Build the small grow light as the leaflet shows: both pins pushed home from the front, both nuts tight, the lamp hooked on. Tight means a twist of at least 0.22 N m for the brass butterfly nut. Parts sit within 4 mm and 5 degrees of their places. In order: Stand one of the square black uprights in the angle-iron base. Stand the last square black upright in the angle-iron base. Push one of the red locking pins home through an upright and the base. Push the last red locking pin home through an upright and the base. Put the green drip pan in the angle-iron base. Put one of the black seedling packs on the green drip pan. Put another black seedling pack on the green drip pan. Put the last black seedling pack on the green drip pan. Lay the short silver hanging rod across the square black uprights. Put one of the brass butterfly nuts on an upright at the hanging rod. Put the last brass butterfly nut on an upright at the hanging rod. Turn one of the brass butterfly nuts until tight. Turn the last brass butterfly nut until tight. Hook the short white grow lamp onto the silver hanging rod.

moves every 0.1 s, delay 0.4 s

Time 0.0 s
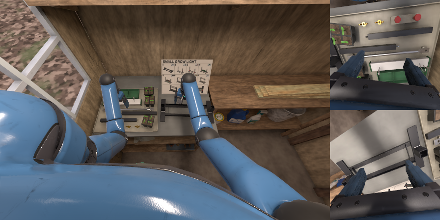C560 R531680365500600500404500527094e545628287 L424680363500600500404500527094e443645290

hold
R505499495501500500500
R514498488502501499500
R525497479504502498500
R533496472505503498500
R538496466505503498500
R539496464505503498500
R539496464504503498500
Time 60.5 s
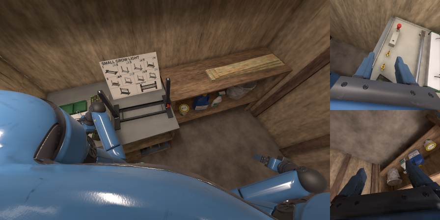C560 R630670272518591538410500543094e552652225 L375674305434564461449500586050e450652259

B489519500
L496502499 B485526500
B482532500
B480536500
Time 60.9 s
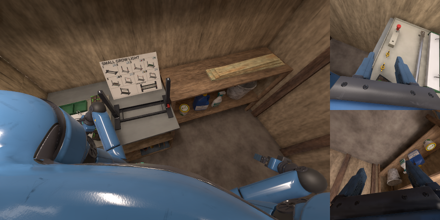C560 R630671272518591538410500543094e551652224 L375673305434564461449500586050e450652259

B479538499
B478539499
B478539500
B479536500
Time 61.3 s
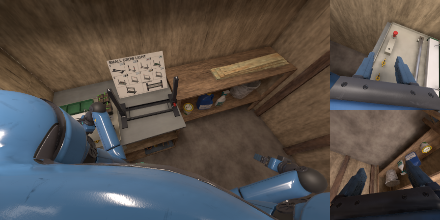C560 R630670272518591538410500543094e554652225 L375674305434564461449500586050e452652259

B482533500
B485528500
B488521500
B492514500
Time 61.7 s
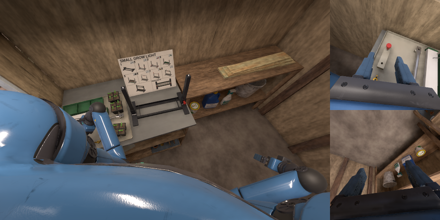C560 R630670272518591538410500543094e554652225 L375674305434564461449500586050e452652259

B496507500
hold
hold
hold
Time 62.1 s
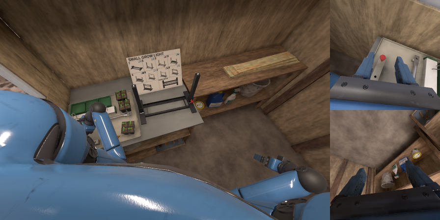C560 R631670272519590538410500543094e554652225 L376674305434565461449500586050e452652259

hold
hold
hold
hold
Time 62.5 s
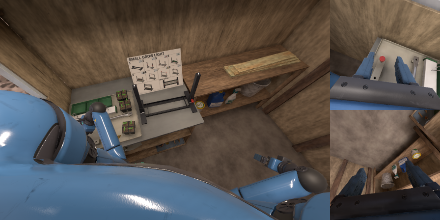C560 R630671272518591538410500543094e551652225 L375673305434564461449500586050e449652259

hold
hold
R500504500e500504500 L500504500e500504500
R500511500e500511500 L500511500e500511500
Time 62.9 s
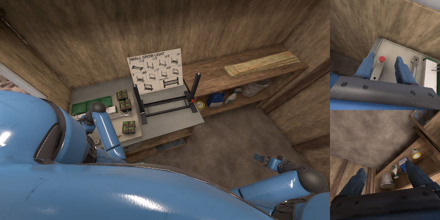C560 R630670272518591538410500543094e552652225 L376674305434564461449500586050e450652259

R499518500e499518500 L500519500e500518500
R500523500e498521499 L500523500e500521499
R500525500e498521499 L500524500e500521499
R500522500e499520500 L500522500e500520500
